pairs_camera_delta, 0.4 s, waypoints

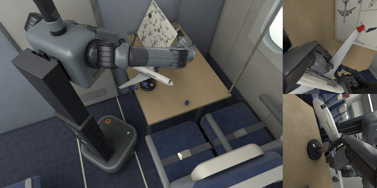R 113 -175 1270, -42 28 86, -65 57 -50, 2, tips 18 40 121, 26 73 124, 6 45 64, -14 43 56. L 48 -210 1284, 83 52 -21, 3 -41 -91, 0, tips 16 -40 123, 24 -55 125, 6 -54 125, -14 -42 56. Base. Camera 1939, -6 -55 -84

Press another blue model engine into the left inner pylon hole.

R: position x=-10 y=-4 z=+4 rotation rx=+0.1 ry=+0.1 rz=+0.5 grip=-2 thumb thumb_x=+8 thumb_y=+35 thumb_z=-21 index index_x=-4 index_y=-62 index_z=-46 middle middle_x=+0 middle_y=+0 middle_z=+0 ring ring_x=+0 ring_y=-1 ring_z=+0 | L: position x=+6 y=+3 z=-3 rotation rx=-0.1 ry=+0.1 rz=+0.0 thumb thumb_x=+12 thumb_y=-48 thumb_z=-36 index index_x=-2 index_y=+30 index_z=-18 middle middle_x=+0 middle_y=+28 middle_z=-20 ring ring_x=+0 ring_y=+0 ring_z=+0 | base forward=+0 left=+0 turn_left=+0.0
